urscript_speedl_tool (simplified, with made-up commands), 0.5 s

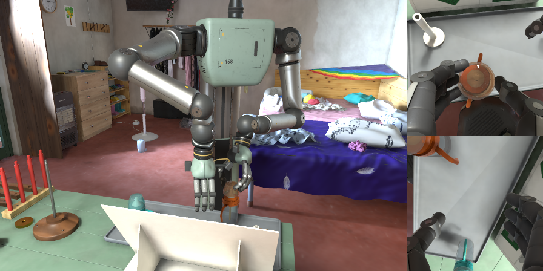R 1 489 853, 0 100 0, 12 0 -99, 85, tips 0 -52 145, 23 50 146, 0 50 147, -23 50 147. L 109 491 947, -24 83 -50, -90 0 44, 47, tips 0 35 145, 23 -17 146, 0 -30 146, -23 -26 146. Base. Camera 645, 0 31 95, 100 -1 0

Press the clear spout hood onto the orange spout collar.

right: speedl(in_tool([0.000, 0.000, 0.000, 0.00, 0.00, 0.00]), a=5)
right: rq_move(83)
right: set_thumb([0.000, 0.000, 0.000])
right: set_index([0.000, 0.000, 0.000])
right: set_middle([0.000, 0.000, 0.000])
right: set_ring([0.000, 0.000, 0.000])
left: speedl(in_tool([-0.010, -0.002, 0.025, -0.01, -0.02, -0.01]), a=5)
left: rq_move(194)
left: set_thumb([0.000, -0.031, -0.015])
left: set_index([0.000, 0.013, -0.006])
left: set_middle([0.000, 0.015, -0.004])
left: set_ring([0.000, 0.014, -0.006])
set_base([0.000, 0.000, 0.000])
